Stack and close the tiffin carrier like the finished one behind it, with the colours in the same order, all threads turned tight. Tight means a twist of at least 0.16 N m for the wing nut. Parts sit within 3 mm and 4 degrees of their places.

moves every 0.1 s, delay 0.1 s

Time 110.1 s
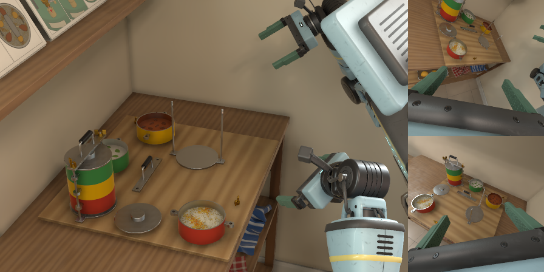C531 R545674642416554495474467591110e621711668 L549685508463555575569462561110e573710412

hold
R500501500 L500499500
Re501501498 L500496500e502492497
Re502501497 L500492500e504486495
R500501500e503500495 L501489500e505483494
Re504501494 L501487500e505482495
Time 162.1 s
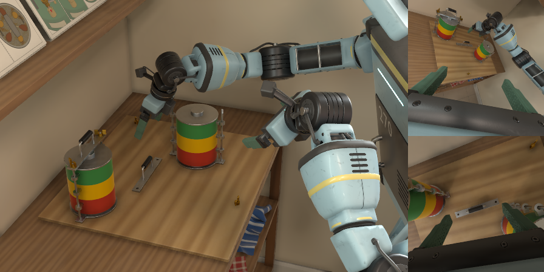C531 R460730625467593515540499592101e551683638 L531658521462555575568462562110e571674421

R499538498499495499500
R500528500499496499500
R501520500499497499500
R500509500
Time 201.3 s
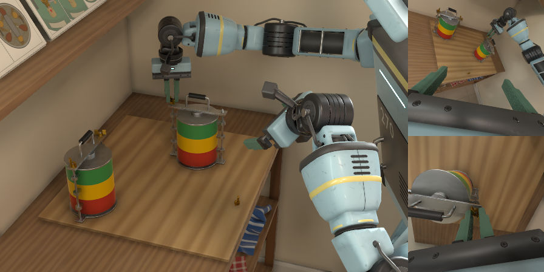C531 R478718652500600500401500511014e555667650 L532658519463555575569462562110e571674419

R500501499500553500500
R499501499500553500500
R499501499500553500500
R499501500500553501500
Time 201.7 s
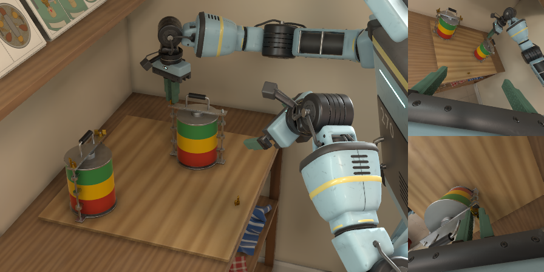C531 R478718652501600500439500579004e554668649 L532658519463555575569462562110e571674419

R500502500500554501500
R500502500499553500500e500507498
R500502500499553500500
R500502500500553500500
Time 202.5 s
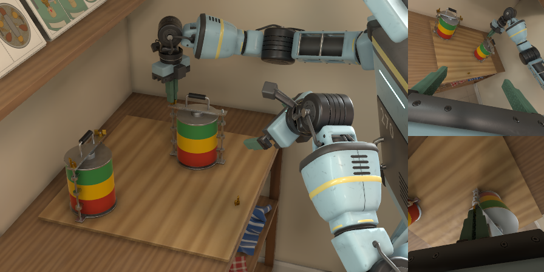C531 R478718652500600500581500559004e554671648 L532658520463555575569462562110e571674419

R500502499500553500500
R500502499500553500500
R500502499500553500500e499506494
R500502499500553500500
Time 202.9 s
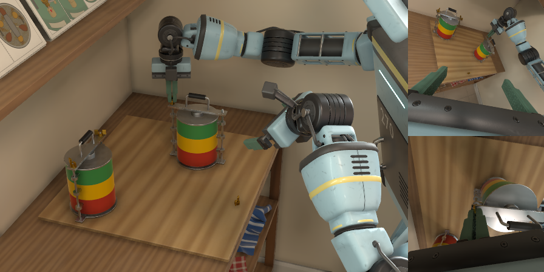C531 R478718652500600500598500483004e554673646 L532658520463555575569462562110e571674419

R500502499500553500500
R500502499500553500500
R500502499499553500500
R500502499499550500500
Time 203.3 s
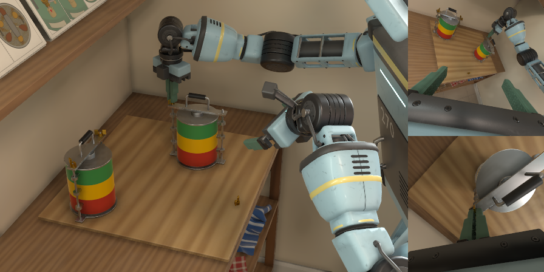C531 R478718652500600500556500417004e554675645 L532658519463555575569462562110e571674419

R500502499500531500500
R500502499500511500500
hold
hold
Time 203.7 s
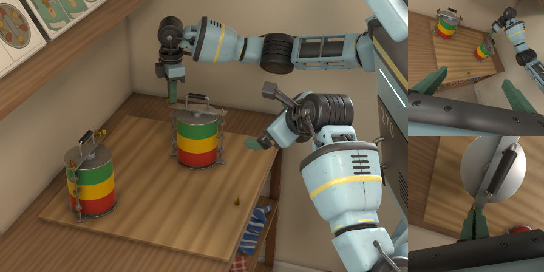C531 R478718652500600500531500405004e554675644 L532658519463555575569462562110e571674419

R500502499499499500536
hold
hold
hold
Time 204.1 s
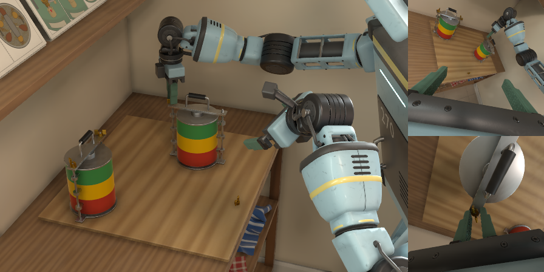C531 R478718651500600499531500405033e554676644 L532658519463554575569462562110e571674419

hold
hold
R500500500500497500500
R500500500501479500500
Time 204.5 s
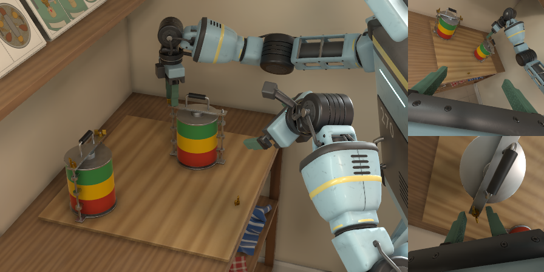C531 R478718652500600499533499406040e554676644 L532658519462554575569462562110e571674419

R499500500501459500500
R499500500500450500500
R500500501500449500500
R501500501500448500500
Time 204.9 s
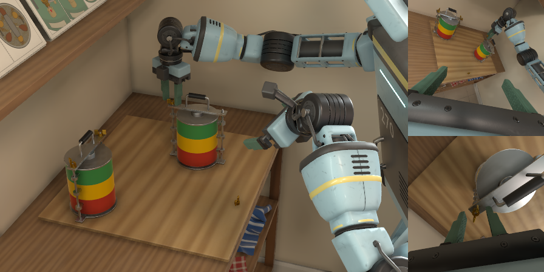C531 R478718652500600500585500448040e554674646 L532658519463554575569462562110e571674419

R500500500500448500500
R499500499500449500500
R500500500500449500500e500499501
R500500500500449500500
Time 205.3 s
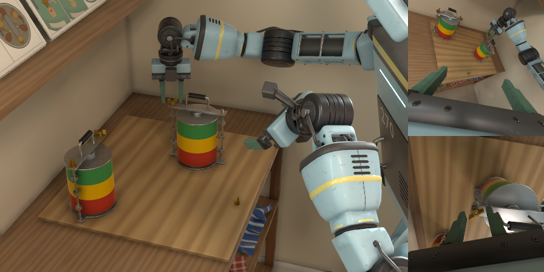C531 R478718652500600500597500523040e554672647 L532658519463555575569462562110e571674419

R500501500500449500500
R500500501500448500500
R500500501500448500500
R500499500500449500500
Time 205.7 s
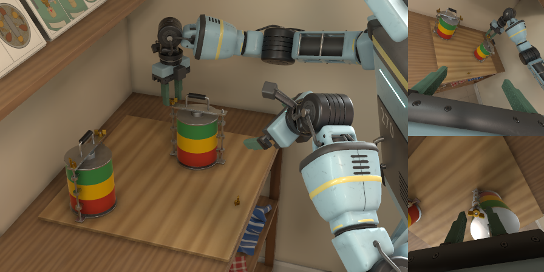C531 R478718652500600500553500585040e554671648 L532658519463555575569462562110e571674419

R500500500500449500500
R500500500500448500500
R500500500500449500500
R500500500500449501500
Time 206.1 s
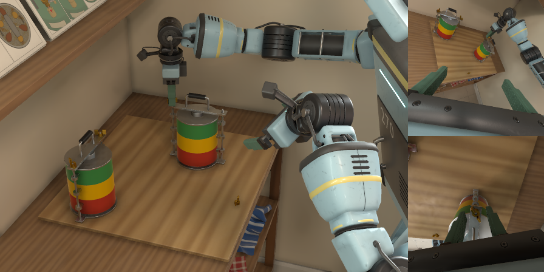C531 R478718652501600500479500598040e555669649 L532658519463555575569462562110e571674419

R500500500500449501500
R500500500500449500500
R500500500500448499500
R500500500500448500500
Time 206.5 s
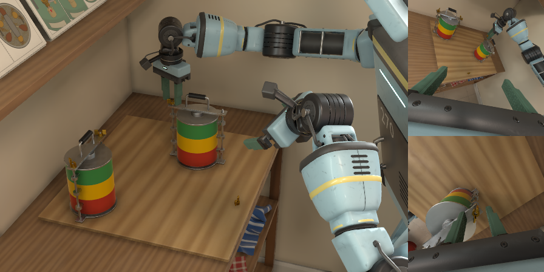C531 R478718652500600500416500555040e555668650 L532658519463555575569462562110e571674419

R499500499500449500500
R500500500500449500500e500501499
R500500500500452500500
R500500500500470500500
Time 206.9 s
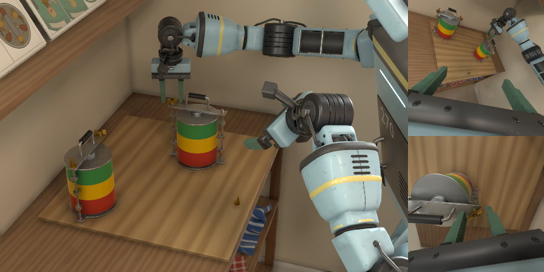C531 R478718652500600500402500483040e555668650 L532658519463554575569462562110e571674419

R500499500500489500500
R500500500
hold
R500500500500501500461
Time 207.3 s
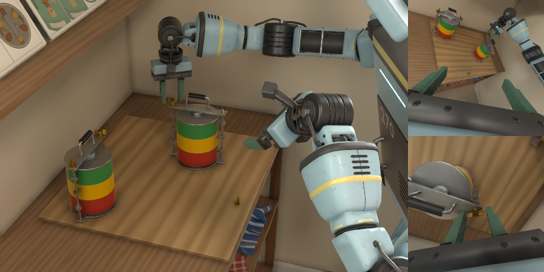C531 R478718652500600500404500473040e555667650 L532658519463555575569462562110e571674419

R500500500
hold
hold
R500500500500503500500
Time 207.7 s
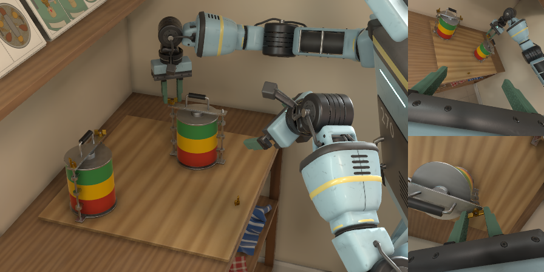C531 R478718652500600500404500474032e555667650 L532658519463555575569462562110e571674419

R500501500500521500500
R500501500500541500500
R500501500500550500500
R500501500500551500500
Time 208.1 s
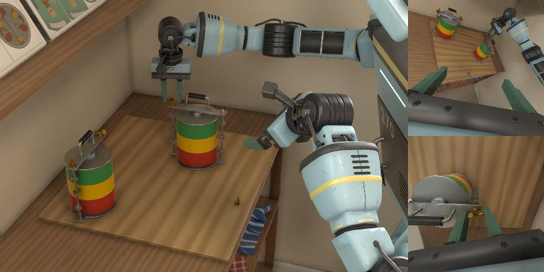C531 R478718652500600500403500524032e555668649 L532658519462554575569462562110e571674419

R500501500500551500500
R500501500500552500500
R500501500500552500500
R500501500500551500500
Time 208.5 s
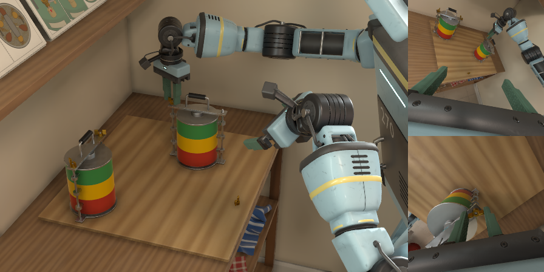C531 R478718652500600500448500585032e555669649 L532658519463555575569462562110e571674419

R500501500500551500500
R500501500500552500500
R500501500500552500500
R500501500500552501500e500507498
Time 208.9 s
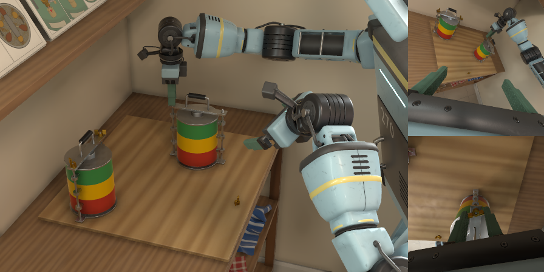C531 R478718652500600500522500597032e555670648 L532658519463555575569462562110e571674419

R500501500500551501500
R500501500500551500500
R500501500500552500500
R500501500500552500500
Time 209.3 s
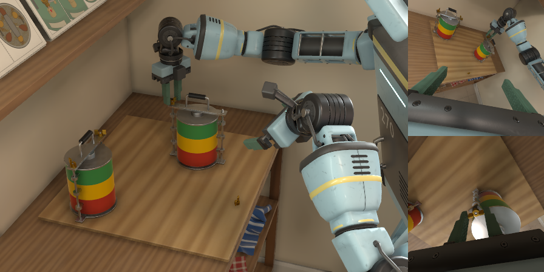C531 R478718652500600501584500554032e554672647 L532658519463554575569462562110e571674419

R500501500499551500500
R500501500500551500500
R500501500500552500500
R500501500500552501500
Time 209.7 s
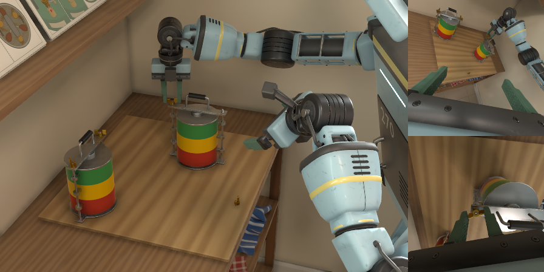C531 R478718652500600500598500479032e554673646 L532658519463555575569462562110e571674419

R500501500500551501500e500508497
R501502500500551500500
R501502500500552500500
R501502500500548500500
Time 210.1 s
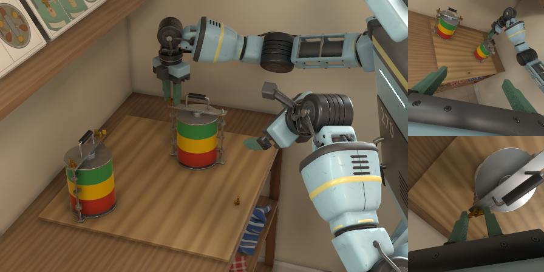C531 R478718652500600500555500416032e554675645 L531658519463555575569462562110e571674419

R501502500500530500500
hold
hold
R501502500500500500500
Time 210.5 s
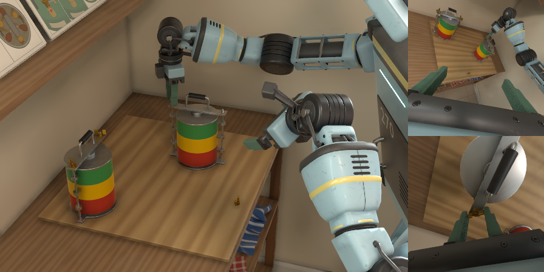C531 R478718652500600500530500405032e554676644 L532658519463555575569462562110e571674419

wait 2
R501502500500499500510
R501502500500499500508
R500500500
hold
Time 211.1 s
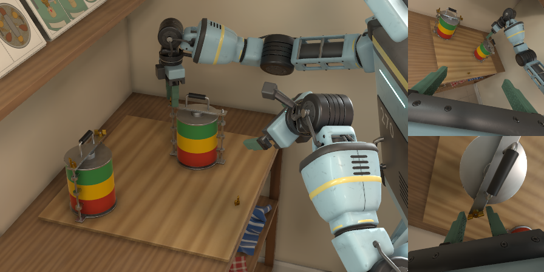C531 R478719652500600500531500405040e554676644 L532658519463555575569462562110e571674419

R500499500500496500500
R500500500500479500500
R500500500500460500500
R500500500500450500500
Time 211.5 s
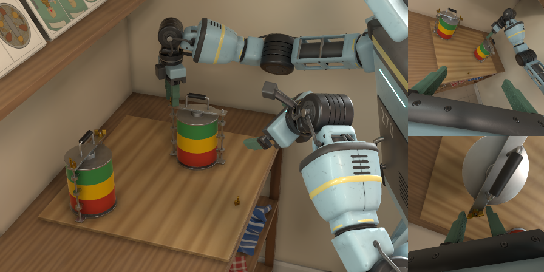C531 R478718652500600500551500414040e554675645 L532658519463554575569462562110e571674419

R499500500500449500500
R500500500500449500500
R500500500500449500500
R500500500501449500500
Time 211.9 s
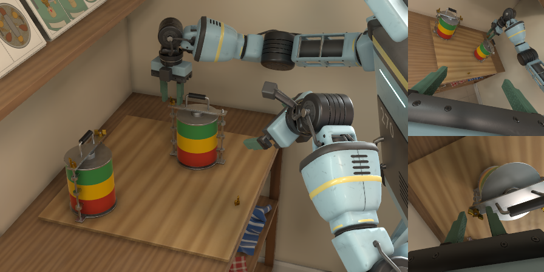C531 R478718652500600500597500474040e555673647 L532658519463554575569462562110e571674419

R500500500501449500500
R500500500500449500500
R500500501500449500500
R500500501500449500500e499499500
